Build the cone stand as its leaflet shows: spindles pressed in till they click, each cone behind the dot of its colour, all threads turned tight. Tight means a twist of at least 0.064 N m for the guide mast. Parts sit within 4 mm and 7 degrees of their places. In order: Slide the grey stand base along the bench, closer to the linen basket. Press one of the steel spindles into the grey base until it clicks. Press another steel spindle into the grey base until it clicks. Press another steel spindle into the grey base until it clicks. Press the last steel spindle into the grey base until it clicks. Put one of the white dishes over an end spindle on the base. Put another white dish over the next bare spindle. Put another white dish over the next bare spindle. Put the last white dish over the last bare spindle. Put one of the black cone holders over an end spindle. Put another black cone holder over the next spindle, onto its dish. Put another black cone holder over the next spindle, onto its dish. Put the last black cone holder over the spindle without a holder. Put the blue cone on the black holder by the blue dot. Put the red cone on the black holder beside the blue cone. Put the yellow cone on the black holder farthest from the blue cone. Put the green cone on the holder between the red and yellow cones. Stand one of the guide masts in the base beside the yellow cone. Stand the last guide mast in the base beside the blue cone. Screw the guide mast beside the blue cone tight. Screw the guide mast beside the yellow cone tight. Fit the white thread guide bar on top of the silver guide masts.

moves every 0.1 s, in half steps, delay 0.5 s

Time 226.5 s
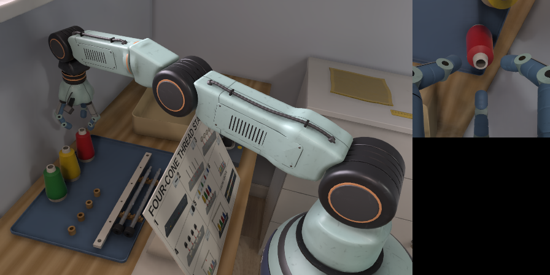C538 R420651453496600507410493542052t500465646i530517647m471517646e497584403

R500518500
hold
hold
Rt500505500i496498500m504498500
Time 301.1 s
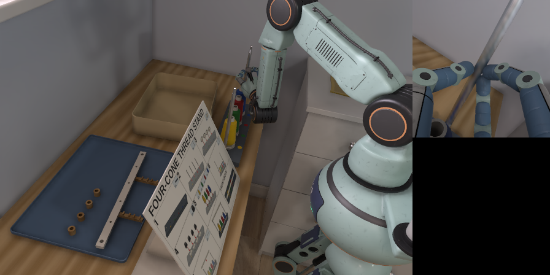C538 R554643544487494599599506514010t500480646i510506645m494506645e561560476

Rm502499500
hold
hold
R503488485t500502499i497499499m502499499
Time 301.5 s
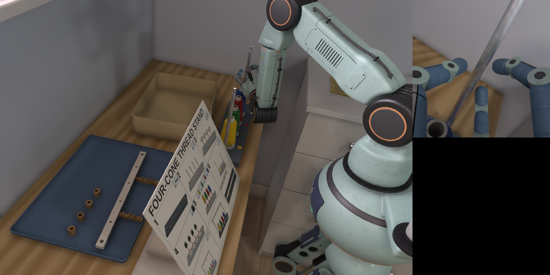C538 R554643544487494599599506514036t500474647i521512647m476514646e561560476

R504476469498500500500t500509497i489494495m510494495
R504462456487502505500t500503499i496498498m504498498
R505454454472504513500t500509497i488493495m512493495
R505448460460508524500t500498502i503502503m498501503
R505448471453514533500t500504499i495497499m504497499
R503450481452518538500t500496502i506503503m494503503
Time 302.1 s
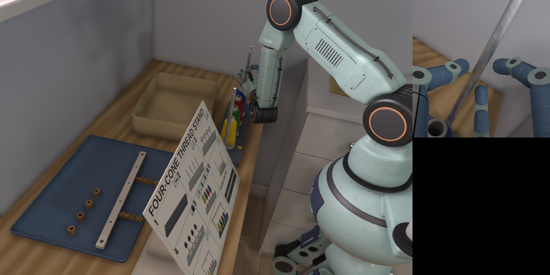C538 R554642543487494599599505514033t500475646i521512647m479513646e561559475

R500450490451522542500i505502502m496502502
R500452498451526542500
R499454504451528540500i503502501
R498458511452528536500
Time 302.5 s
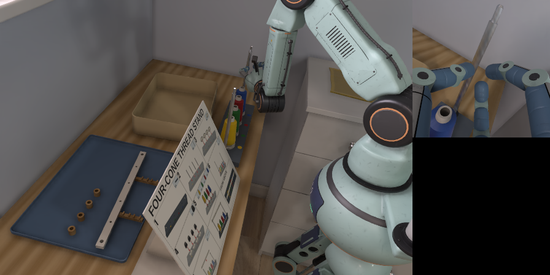C538 R555633534489512599598518509014t500483644i512507643m488507643e564539463

R494462513455528533500
R494468513464526527500
R496474511471522520500
R496478513472520515500
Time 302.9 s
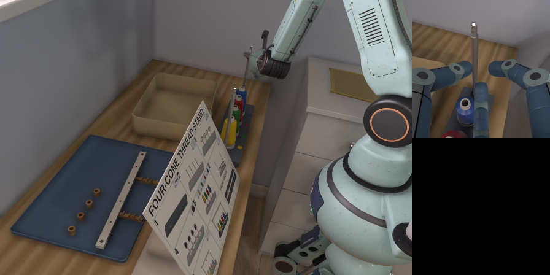C538 R556623531496544590588545482024t500479646i517509646m483510646e580517447

R499480515472520513500
R499476516468522514500
R497474517464526515500
R494470523458530516500
